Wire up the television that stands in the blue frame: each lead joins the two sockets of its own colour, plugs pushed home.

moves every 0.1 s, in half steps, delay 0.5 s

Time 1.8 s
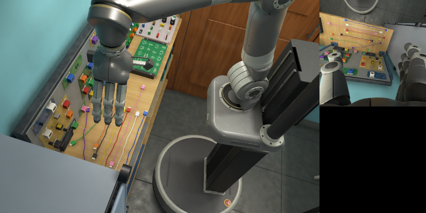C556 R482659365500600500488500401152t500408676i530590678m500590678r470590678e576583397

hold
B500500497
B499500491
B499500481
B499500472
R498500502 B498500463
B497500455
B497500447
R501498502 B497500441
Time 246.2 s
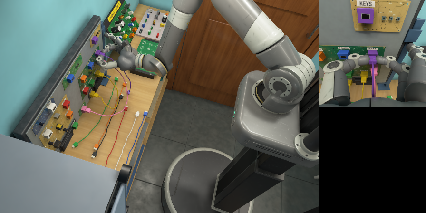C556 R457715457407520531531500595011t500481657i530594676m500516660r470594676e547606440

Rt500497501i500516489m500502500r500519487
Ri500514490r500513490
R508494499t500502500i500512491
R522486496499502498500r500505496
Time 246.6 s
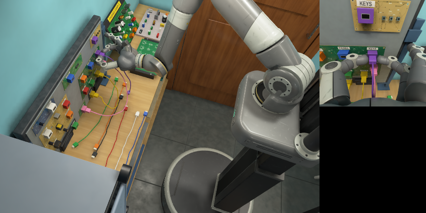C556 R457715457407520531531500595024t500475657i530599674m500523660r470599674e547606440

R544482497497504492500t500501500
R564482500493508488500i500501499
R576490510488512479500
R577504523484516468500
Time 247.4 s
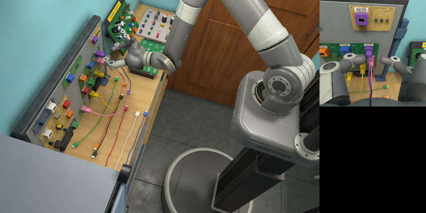C556 R466712457409526533535501594032t500471658i530624658m500527660r470624657e552598439

R554540519473534461500e485476448
R551542511474540463500e471486438
R544540505473544467500e455498429
R537538497472544470500e443510421
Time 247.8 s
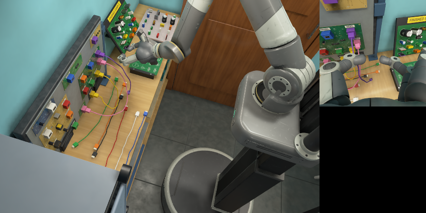C556 R485717464428557539550504587032t500471658i530623658m500527660r470624657e559583433

R529534492473542474500e434522411
R522528490473540480500e429534405
R514522491477534483500e435540415
R505514492481526488500e451536441
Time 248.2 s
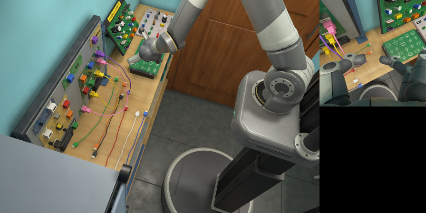C556 R498726468457581541572503569032t500471658i530623659m500527660r470624657e557578423

R505508496488516491500e471526466
R502504499494506496500
hold
hold
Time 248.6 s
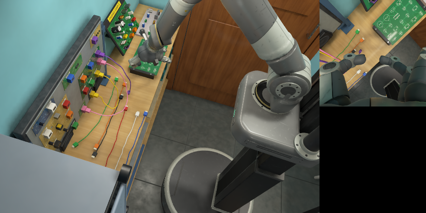C556 R505733466481593532589502546032t500471658i530623659m500527660r470624657e545582407

hold
hold
R502512506494512502500
R502528512486524503500
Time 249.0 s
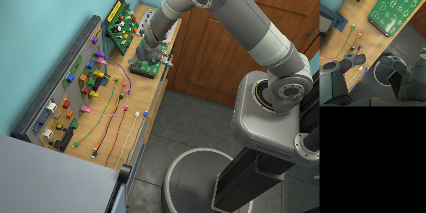C556 R506735465491597524594500533032t500471658i530623659m500527660r470624657e538587399

R495548515476528504500
R485562512470526507500
R470572505467518502500
R456574497465504498500
R448572485468490493500
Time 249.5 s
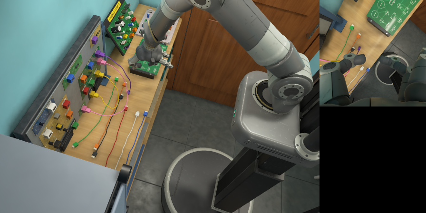C556 R506737466492597522596502527032t500471658i530623659m500527660r470624657e538588400

R446566479471482489500
R455562476475480490500
R466558478480482492500
R480548482485488495500
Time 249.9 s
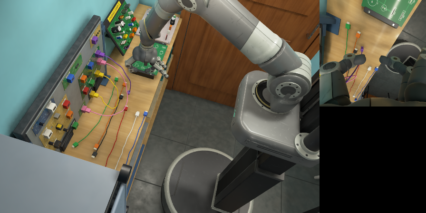C556 R501752467493600500599507510032t500471658i530623659m500527660r470624657e534600413

R491536486492496496500
R495518493
R499506498499500503500
R500500500
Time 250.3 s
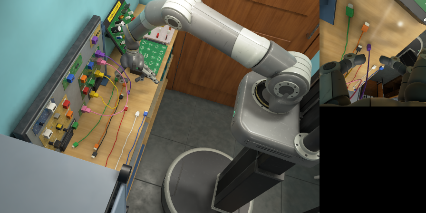C556 R492765462501598481598502520032t500471658i530623659m500527660r470624657e528623421

hold
hold
hold
hold
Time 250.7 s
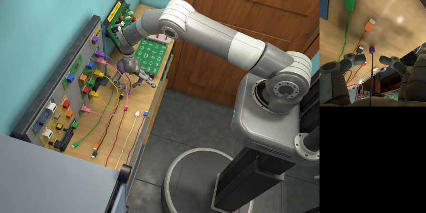C556 R489773459506596474597500525032t500471658i530623659m500527660r470624657e527635423

hold
R499500498
hold
hold
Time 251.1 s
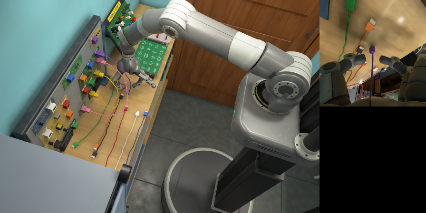C556 R489773459505596473597502525032t500471658i530623659m500527660r470624657e528635424

hold
R501512497503496497500
R502526493504494494500
R500536489502494495500
R501536491503494497500
R504530494
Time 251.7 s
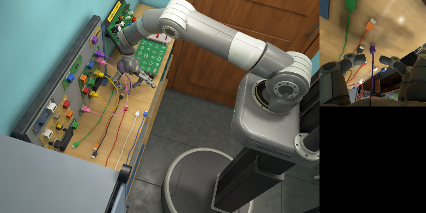C556 R489773459505596473597502525032t500471658i530623659m500527660r470624657e528635424

R502520495
R501510497
hold
hold
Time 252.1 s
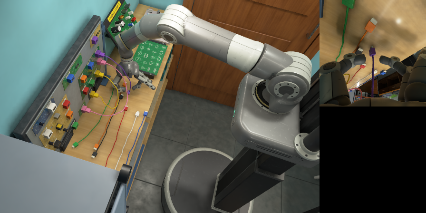C556 R489778457509596475596498528032t500471658i530623659m500527660r470624657e526640422

R500500500
Rt500504500i500502498m500496500
Rt500505500m500495500
Rm500495500
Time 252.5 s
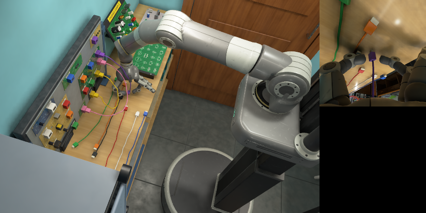C556 R489783456510597476595497530032t500471658i530623659m500527660r470624657e526643421

Rt500504500m500495500
Rm500495500
Rt500503500m500495500
Rt500503500m500495500
Rt500504500m500495500
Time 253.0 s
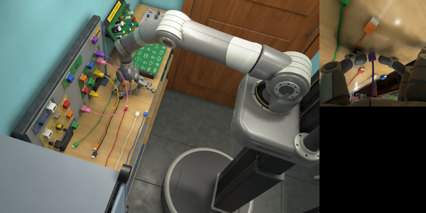C556 R489783456510597477595497530025t500474658i530622659m500523660r470624657e526643421

Rt500504500m500495500
Rt500504500m500495500
Rt500500499m500499499
Rt500501498i500501499m500497498r500498502
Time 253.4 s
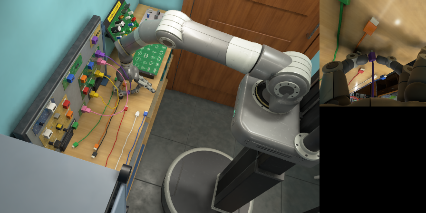C556 R489783456510597477595497530017t500477658i530622660m500518660r470624657e526643421

Rt500503497i500498502m500494496r500493506
Rt500504497i500493505m500493496r500493506
R500498500i500492507m500494497r500492506
R499492503t500505498i500492506m500494498r500492506
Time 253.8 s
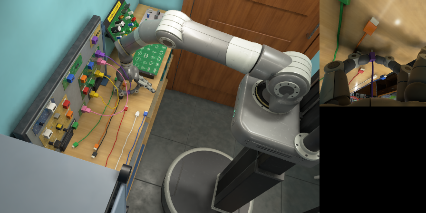C556 R489783456510597477595497530010t500480659i530622660m500513661r470624657e526643421

R499484503i500495503r500492506
R498478505i500496503r500492505
R498474505499500498500t500505498i500495503r500492505
R498476505i500495503r500492505
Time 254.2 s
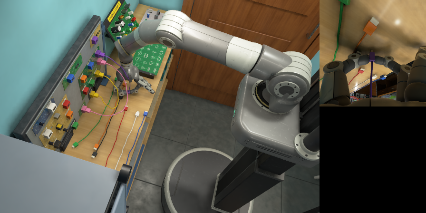C556 R489783456510597477595497530008t500480657i530616664m500512659r470619662e526643421

R497482503i500498501m500493497r500492505
R499490503i500497502r500492504
Ri500496502
hold
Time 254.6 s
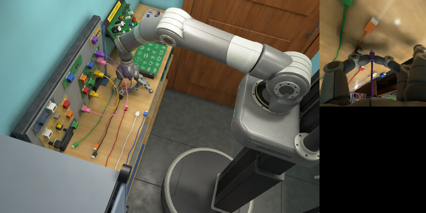C556 R489779457510597477595497530008t500481658i530609669m500512659r470609669e526641421

Ri500499501r500496502
R502498499i500498501
R513492495i500499500r500497501
R527484492503500501500i500502498
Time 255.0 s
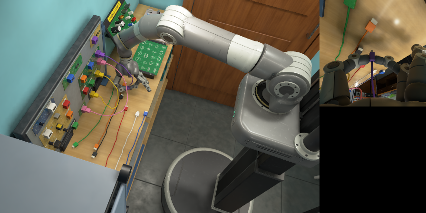C556 R489776458511597476595497530008t500481658i530606672m500512659r470601674e526639421

R543478491506502504500i500500499
R552472490509506507500i500497501
R556464496514512510500
R558454502518520515500i500494503
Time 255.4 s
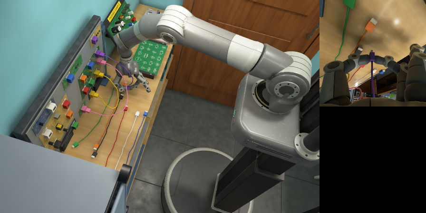C556 R489776458511597476595497530008t500481658i530601674m500512659r470595676e526639421

R562440505520532518500
R565428508520540518500
R563422509521544516500
R556420507520544514500
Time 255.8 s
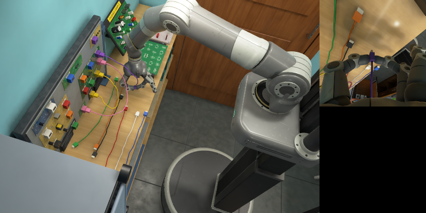C556 R497771456507598480596499528008t500481658i530600674m500512659r470594676e527626419

R544430505517538511500
R534444505514530508500
R525446504515526505500e590448544
R520430503520526503500e575444507
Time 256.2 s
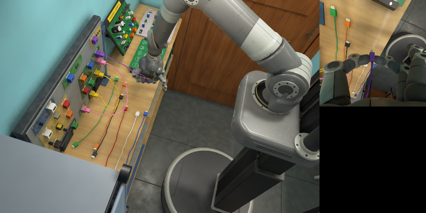C556 R510758458490599496599510505007t500481658i530595676m500512659r470594676e537601421

R515412499526524501500e541436449
R498402490532514499500e516438411
R478402487536502493500e509448403
R461412487539486490500
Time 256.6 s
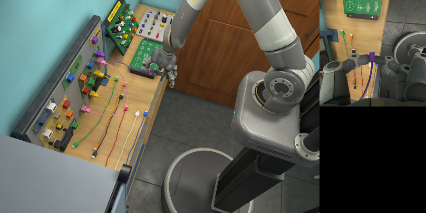C556 R521741460482597515595521476007t500481658i530595676m500512659r470594676e556582427

R447426483538468488500
R434444482536456489500
R427458480534450490500
R422470479535446491500
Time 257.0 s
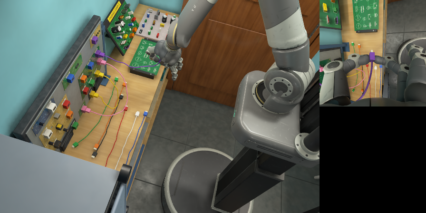C556 R523723460484592535591528468007t500481658i530595676m500512659r470594676e568568419

R422476479536444493500
R420482480535444496500
R417488482532444499500
R411492484530442502500
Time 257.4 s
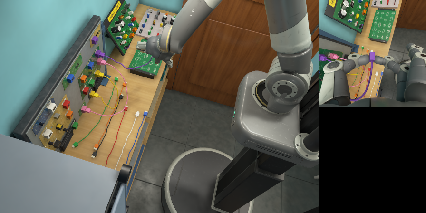C556 R510705456479579557597525501007t500481658i530595676m500512659r470594676e569562405

R407496485532442505500
R409500489526450507500
R415502495520460508500
R430500502514474508500
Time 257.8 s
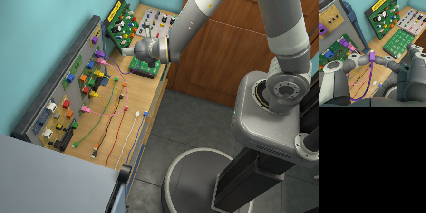C556 R492699452456564563587514547007t500481658i530595676m500512659r470594676e564564402

R451500507507486506500
R476502504
R494502502500498500500
hold
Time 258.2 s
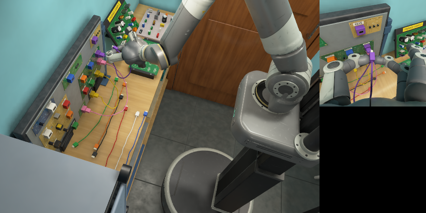C556 R472698449431550553562502579007t500481658i530595676m500512659r470594676e557571407

hold
Rt500505497m500494498
hold
hold
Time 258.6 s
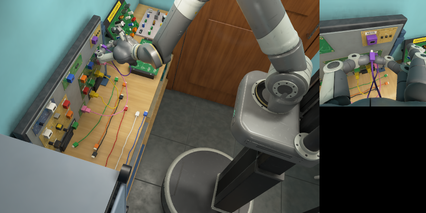C556 R463698449425545548554500584007t500481658i530595676m500512659r470594676e553576411

hold
hold
R503508503
R504516505501500502500
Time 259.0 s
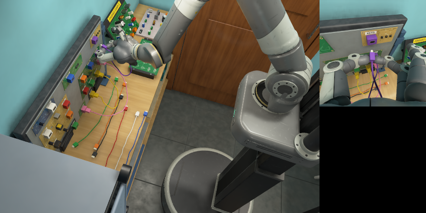C556 R463698449425545548554500584008t500481658i530595676m500512659r470594676e553576411

R490514508
R476508509
R471502508
R474496505
R484492504
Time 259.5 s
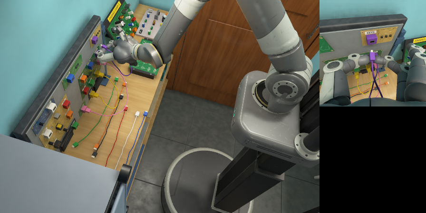C556 R463699450425545548554500584008t500481658i530595676m500512660r470594676e552576411

R494490502
R501490502500496500500
R503492501500492500500
R503492501500492500500
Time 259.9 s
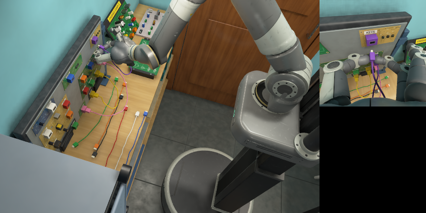C556 R459701451425545548554500584008t500481658i530595676m500512660r470594676e550579412

R503492501501492502500
R501496502507492512500
R501500504513492525500
R499500504516492532500
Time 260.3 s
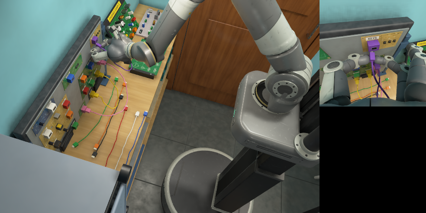C556 R457699452424545547553500585008t500481658i530595676m500512660r470594676e550579412

R501500502514494531500
R508502497509496520500
R513504495
Rt500505498m500492496
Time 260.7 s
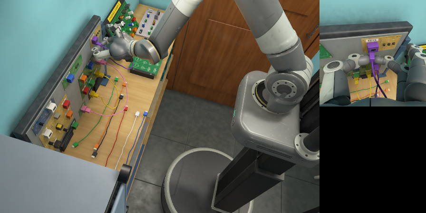C556 R457697452421543544548500588007t500481657i530595676m500512660r470594676e551579416

hold
hold
hold
R519500495t500507497i500502499m500489494r500503499
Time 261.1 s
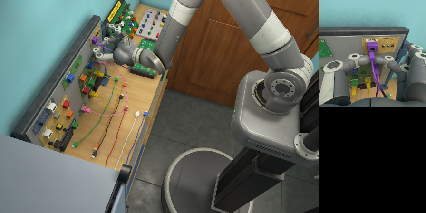C556 R457698453412521543544500590007t500482657i530595676m500512660r470594676e547589424

R539498490503500501500t500513493i500506497m500479487r500507497
R550494486508500499500t500519488i500505497m500470477r500505498
R554490480518502498500t500520487i500501499m500469476r500501500
R545484477535504496500t500521487i500498501m500469476r500497501
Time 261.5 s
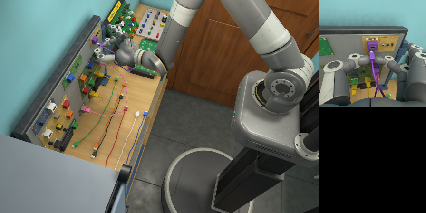C556 R459698452412519543543500590007t500482657i530595676m500512660r470594676e547590424

R528478479549506495500i500497502
R514478486559504491500i500497502r500497501
R504480492564502487500m500468476r500498501
R494484500565500485500
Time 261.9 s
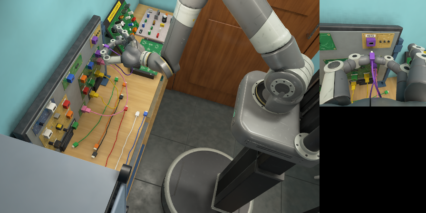C556 R464698451412518543544498590006t500482657i530598675m500511660r470598675e548588425

R489490504564498483500
R486496507562496477500
R483500513561496474500
R480504516558498472500
